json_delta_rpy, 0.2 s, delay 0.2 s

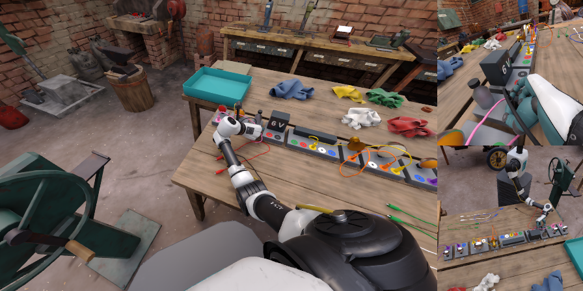R 543 -454 843, 52 -56 -64, -71 -71 5, 2, tips 18 34 106, 19 57 108, 6 45 63, -10 43 56, -22 42 51. Base. Camera 100 -34 1390, 57 -27 -77, -39 -92 3

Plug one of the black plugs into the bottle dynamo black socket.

{"arm": {"position": {"x": 0.2, "y": 0.1, "z": -2.2}, "rotation": {"roll": -0.1, "pitch": 0.2, "yaw": 0.0}, "grip": 0.00, "thumb": {"thumb_x": 0.7, "thumb_y": 1.1, "thumb_z": -1.0}}}
